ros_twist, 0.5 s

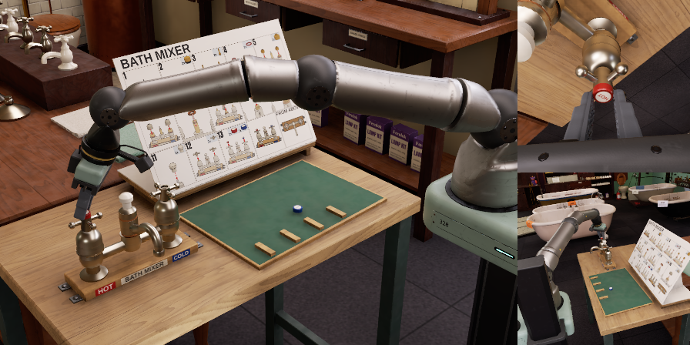R 714 -440 995, 26 -24 -93, 69 73 0, 20. Base. Camera 1186 677 1680, -56 -69 -47, -77 64 -1

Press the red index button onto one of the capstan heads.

twist: {linear: {x: 0.001, y: 0.001, z: 0.018}, angular: {x: 0.01, y: 0.01, z: 0.00}}
gripper: {position: 0.032}
cmd_vel: {linear: {x: 0.000, y: 0.000}, angular: {z: 0.000}}
